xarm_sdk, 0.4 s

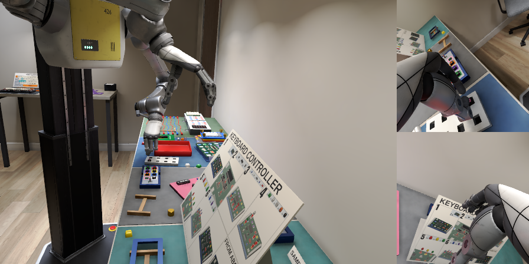R 622 -98 355, 5 3 -100, 91 41 6, 104, tips 9 -10 133, 25 112 135, 7 113 135, -11 113 131. L 276 119 44, 3 -4 -100, -57 82 -5, 0, tips 18 -40 122, 19 -62 124, 7 -47 80, -11 -43 71. Base. Camera 1036 -698 480, -51 81 -28, 84 54 6
right.set_servo_cartesian([622.3, -98.0, 354.8, 176.7, -0.2, 114.0])
right.set_gripper_position(850)
right.move_thumb(8.8, -10.0, 133.1)
right.move_index(24.9, 112.2, 134.9)
right.move_middle(6.5, 112.7, 135.3)
right.move_ring(-11.4, 113.1, 131.3)
left.set_servo_cartesian([276.3, 118.9, 43.8, -177.2, -0.2, -145.5])
left.set_gripper_position(0)
left.move_thumb(17.9, -39.5, 121.9)
left.move_index(18.7, -62.3, 124.1)
left.move_middle(7.0, -46.8, 80.1)
left.move_ring(-10.8, -43.3, 71.1)
base.move(0.0, 0.0, 0.0)

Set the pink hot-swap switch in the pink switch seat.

right.set_servo_cartesian([622.5, -98.2, 354.6, 176.7, -0.2, 114.0])
left.set_servo_cartesian([276.0, 118.6, 22.3, -177.2, -0.2, -144.8])
left.move_thumb(18.0, -39.5, 121.9)
left.move_index(18.7, -61.5, 123.8)
left.move_middle(6.8, -47.0, 79.6)
left.move_ring(-10.9, -43.4, 70.5)
